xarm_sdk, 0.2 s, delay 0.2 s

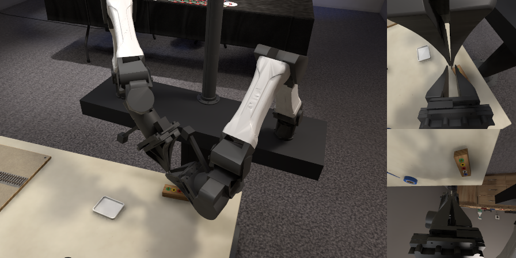R 406 39 116, 22 68 -70, -96 26 -4, 1. L 411 56 105, -18 -74 -64, -97 25 -2, 16. Camera 917 296 679, -75 -27 -61, -37 93 3
right.set_servo_cartesian([406.2, 39.2, 116.0, -176.6, 45.8, -102.9])
right.set_gripper_position(17)
left.set_servo_cartesian([411.4, 56.1, 104.6, -178.1, -49.9, -105.8])
left.set_gripper_position(180)

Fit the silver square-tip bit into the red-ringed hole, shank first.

right.set_servo_cartesian([401.0, 34.2, 128.0, -179.9, 41.8, -108.7])
right.set_gripper_position(3)
left.set_servo_cartesian([411.5, 104.0, 110.8, -175.6, -48.2, -105.3])
